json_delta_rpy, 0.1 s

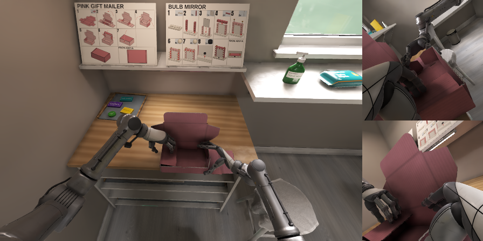R 554 -82 825, -3 95 -32, 93 14 34, 104, tips 8 -21 127, 24 109 136, 7 114 135, -6 111 130. L 581 109 832, 1 -16 -99, -5 99 -16, 60, tips 12 -13 134, 25 -89 136, 7 -88 135, -11 -89 132. Base. Head 2 45. Camera 132 4 1493, 71 3 -70, 4 -100 0

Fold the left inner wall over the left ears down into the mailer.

{"right": {"position": {"x": 0.1, "y": -0.3, "z": -0.1}}, "left": {"position": {"x": 1.0, "y": 3.3, "z": -7.8}, "rotation": {"roll": 2.4, "pitch": 0.1, "yaw": -2.3}}}
